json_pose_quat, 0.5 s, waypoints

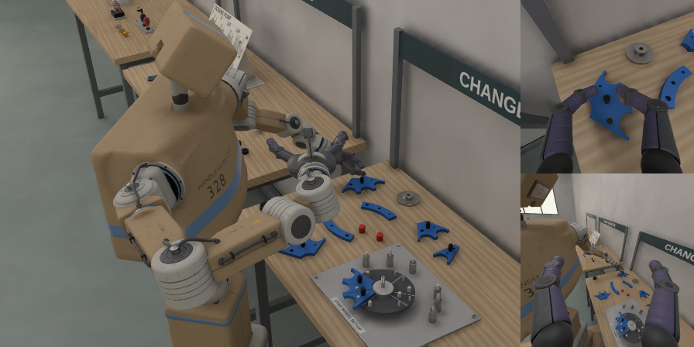R 321 -84 638, -29 95 -7, 96 29 2, 126, tips 0 -74 146, 0 74 147. L 326 682 70, 78 20 -60, 26 -97 1, 26, tips 0 21 145, 0 -21 146. Base. Camera 601 -1279 1365, -26 80 -55, 96 26 -7
{"right": {"position": [0.321, -0.084, 0.638], "rotation": [0.542, -0.429, -0.593, -0.413], "gripper": 0.126, "thumb": [0.000, -0.074, 0.146], "index": [0.000, 0.074, 0.147]}, "left": {"position": [0.326, 0.682, 0.070], "rotation": [0.053, -0.887, -0.118, -0.444], "gripper": 0.026, "thumb": [0.000, 0.021, 0.145], "index": [0.000, -0.021, 0.146]}, "base": [0.000, 0.000, 0.000]}

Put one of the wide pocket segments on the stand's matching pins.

{"right": {"position": [0.321, -0.085, 0.638], "rotation": [0.543, -0.428, -0.593, -0.413]}, "left": {"position": [0.324, 0.684, 0.063], "rotation": [0.058, -0.888, -0.123, -0.440]}}
